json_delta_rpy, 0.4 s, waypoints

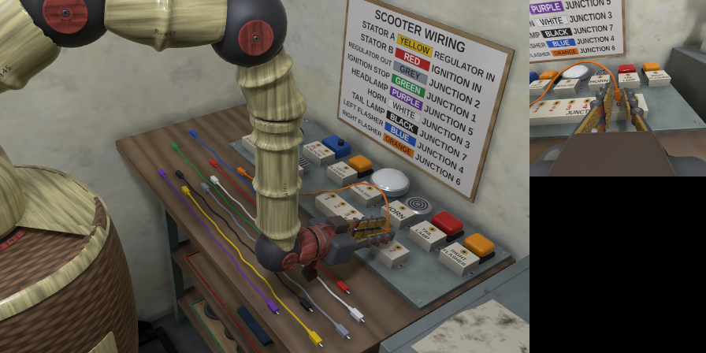R -257 -666 66, -19 -94 -30, -98 21 -4, 21. Base. Camera -707 133 806, 58 -59 -56, -71 -71 0

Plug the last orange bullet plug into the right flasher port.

{"arm": {"position": {"x": 40.7, "y": 59.3, "z": 46.1}, "rotation": {"roll": 15.1, "pitch": -8.4, "yaw": -15.6}}}
